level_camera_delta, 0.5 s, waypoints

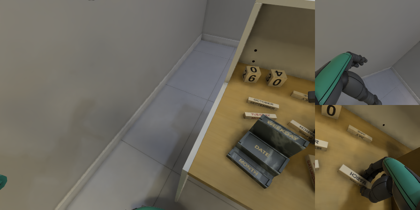R 471 454 214, -2 100 -2, 81 3 59, 16, tips 15 29 124, 24 60 125, 6 59 125, -10 40 66, -22 39 59. L -98 79 411, 66 45 60, 68 -4 -73, 96, tips 15 12 123, 21 -106 124, 4 -106 125, -13 -107 122, -28 -104 102. Base. Head 15 40. Camera 470, -4 78 63, 100 5 0

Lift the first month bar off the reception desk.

R500493500500500500484t502521493i498490497m499491496r500500495l502500495 L500500500
